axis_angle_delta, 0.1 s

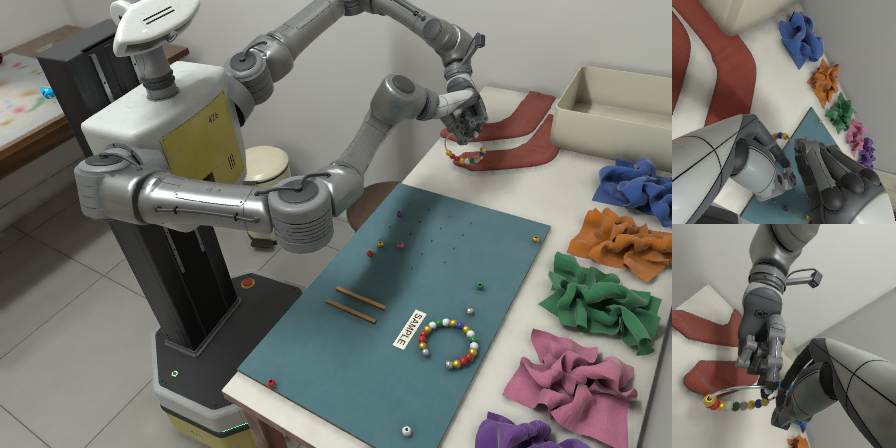R 640 300 138, 49 15 -86, 43 82 39, 0, tips 18 39 122, 19 62 123, 7 48 68, -11 47 60. L 603 308 139, 1 -98 -17, -58 -14 80, 1, tips 17 -39 134, 17 -63 135, 7 -49 68, -11 -47 60. Camera 888 -717 786, -41 64 -65, 89 45 -11

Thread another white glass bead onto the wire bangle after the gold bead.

right position: 0.3 0.2 -0.7; rotation: -0.11 0.11 0.99 0.5; gripper: 0.0; thumb: -0.1 0.7 -0.2; index: 0.1 -0.6 -0.3; middle: 0.0 0.0 0.0; ring: 0.0 0.0 0.0
left position: 0.0 0.0 0.0; gripper: 0.0; thumb: 0.8 -1.5 -0.5; index: 0.3 1.7 -0.7; middle: 0.0 0.0 0.0; ring: 0.0 0.0 0.0
